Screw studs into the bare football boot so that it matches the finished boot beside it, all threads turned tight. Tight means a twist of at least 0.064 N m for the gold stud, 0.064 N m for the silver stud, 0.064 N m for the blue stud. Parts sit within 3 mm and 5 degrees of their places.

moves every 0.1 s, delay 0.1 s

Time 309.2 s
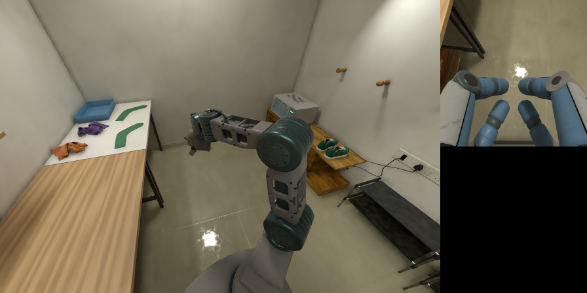C540 R472626401478583552588540474025t500478657i522500657m500522657r479500657e535557318

B510500555
R499500499 B512500561
B513500566
B513500571
B514501575
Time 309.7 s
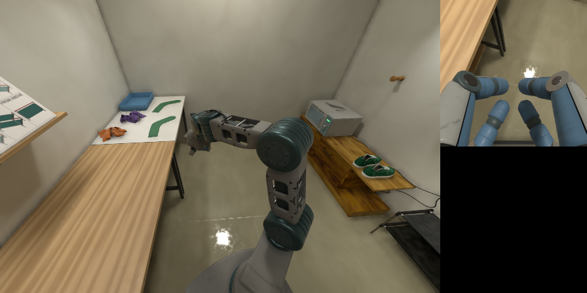C540 R471626401478583552588540474025t500478657i522500657m500522657r479500657e535556318

B515501579
B515501581
R499500500 B516501583
B516501585
B516501587
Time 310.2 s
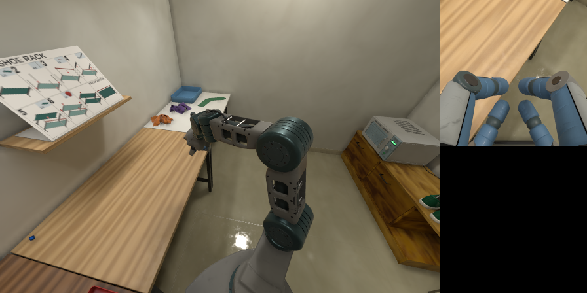C540 R471626401478583552588540474025t500478657i522500657m500522657r479500657e535557318

B516501587
B517501587
B516501586
B516501585
B515501582
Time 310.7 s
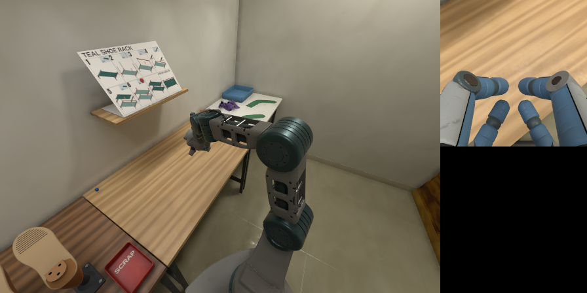C540 R471626401478583552588540474025t500478657i522500657m500522657r479500657e535557318

B515501579
B515501576
B514501573
B513501569
B512501563
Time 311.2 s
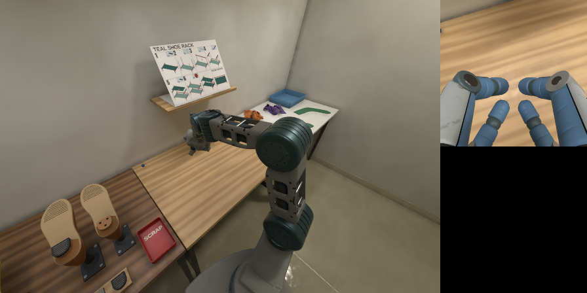C540 R471626401478583552588540474025t500478657i522500657m500522657r479500657e535557318

R501500500 B511501557
B510501551
B509501545
B507501539
R501500500 B506501533
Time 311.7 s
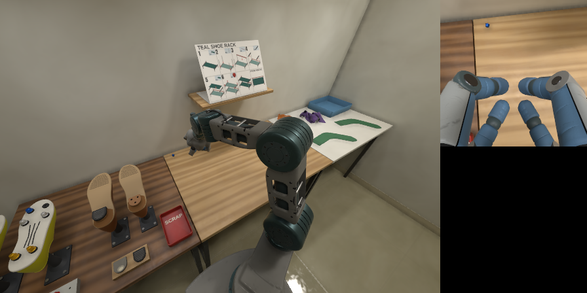C540 R471626401478583552588540474025t500478657i522500657m500522657r479500657e535557318

B505501526
B504500518
R501500501 B503500511
hold
hold
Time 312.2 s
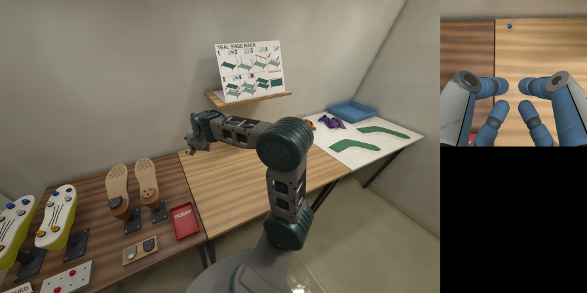C540 R472626401478583552588540474025t500478657i522500657m500522657r479500657e535556318

hold
hold
hold
R498506505501500500500
R495513511502500501500
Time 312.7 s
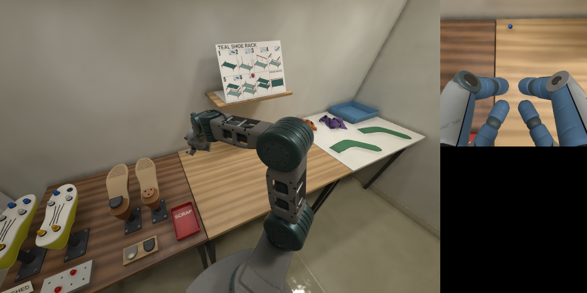C540 R472626401478583552588540474025t500478657i522500657m500522657r479500657e536557318

R491523519503500501500
R489529525504500502500
R486534530505499502500
R485537532505499502500
R485538532505500503500
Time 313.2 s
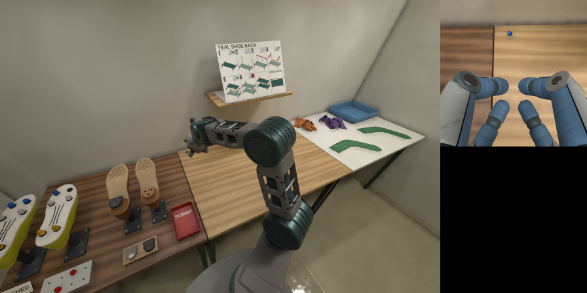C540 R467638411476579556587543476025t500478657i522500657m500522657r479500657e528561326

R485538532505500503500
R485537532506499503500
R485537532506499502500
R485538532506499502500
R485538532506500503500
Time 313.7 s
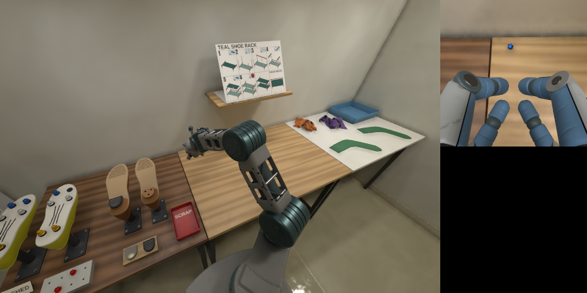C540 R459658428473573562585548481025t500478657i522500657m500522657r479500657e516572340

R486538533506500503500e482538526
R486537533506500503500
R488535530505500502500
R487531526505499502500
R490523520504499502500
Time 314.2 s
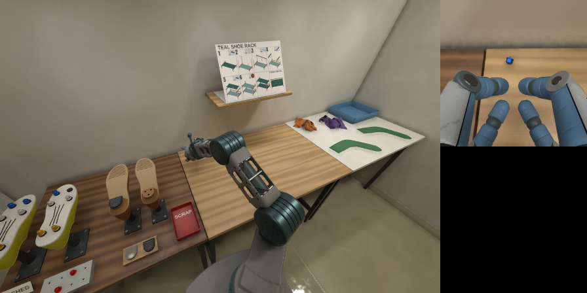C540 R452677445470566569583553485025t500478657i522500657m500522657r479500657e506591354

R494514513
R497506506502500501500
hold
hold
hold
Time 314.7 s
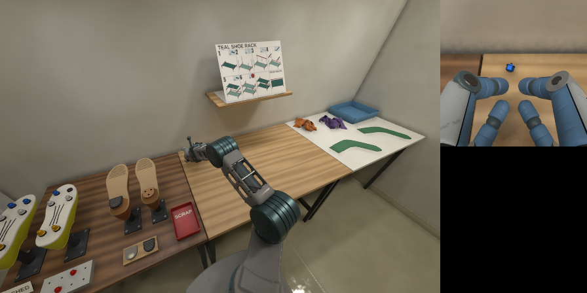C540 R449684451468563571583555488025t500478657i522500657m500522657r479500657e502599359

hold
R496501509
R491502518
R487503526
R485502528
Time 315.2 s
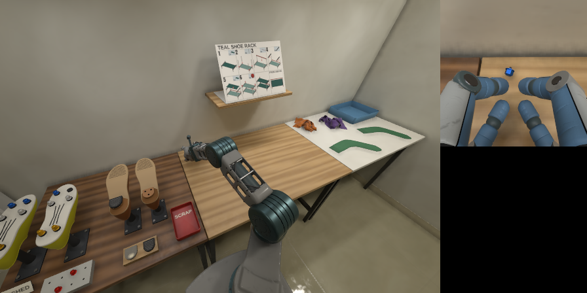C540 R447684455468563571582555488025t500478657i522500657m500522657r479500657e501601361

R484501530501500500500
R484502531
R485503530
R487503527501500501500
R491505517
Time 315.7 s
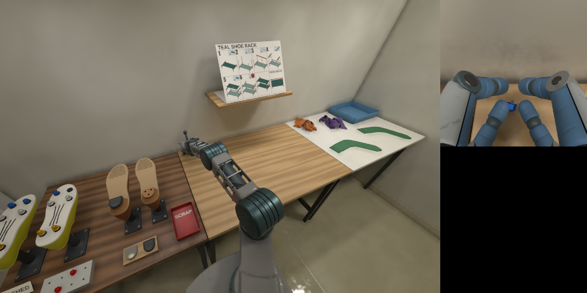C540 R439686470468563571583555488025t500478657i522500657m500522657r479500657e493614368

R496507508
R499507503
R500508502
R499510500
R500510500
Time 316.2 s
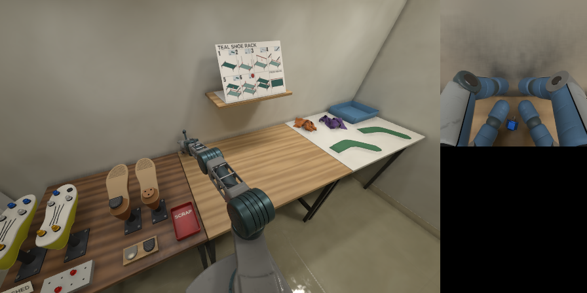C540 R437689475468562572582556489025t500478657i522500657m500522657r479500657e490622370

R500509500
R500508499
R501504497
R502501495
R504500494
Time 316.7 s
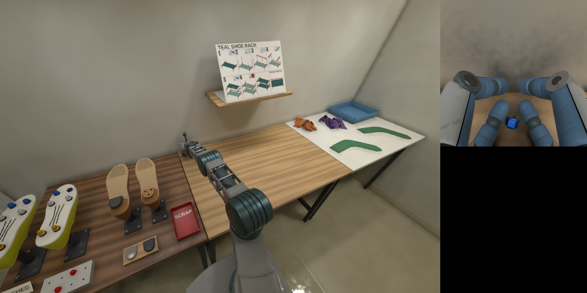C540 R437693475468562572582556489025t500478657i522500657m500522657r479500657e490624370

R503500493
R504500491e507494497
R505500488e508491496
R508500483
R510499478
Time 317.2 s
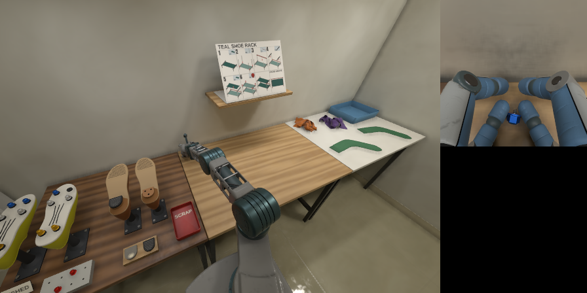C540 R439694470468562572582556489025t500478657i522500657m500522657r479500657e493620368

R512501473
R513500471
R513500471498500499500
R513500471497500498500
R514500471497500498500
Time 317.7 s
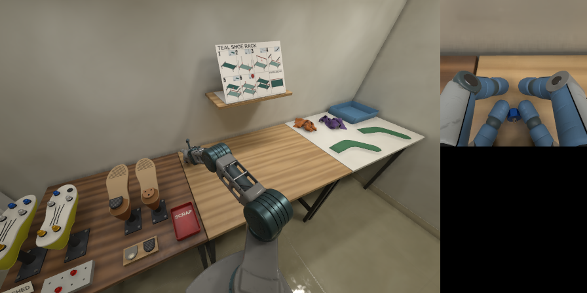C540 R445694457468562572582556489025t500478657i522500657m500522657r479500657e498609363

R514500471496500499500
R514500471496500498500
R514500471496500498500e508484487
R513500471496500498500e510485485
R514500471496500498500
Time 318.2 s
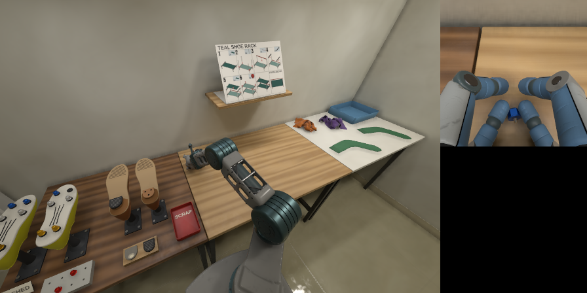C540 R452693441470567568584553486025t500478657i522500657m500522657r479500657e502598357

R514499471496500498500
R514501471496500498500
R514500472496500498500
R514500471496500498500
R514500471496500499500
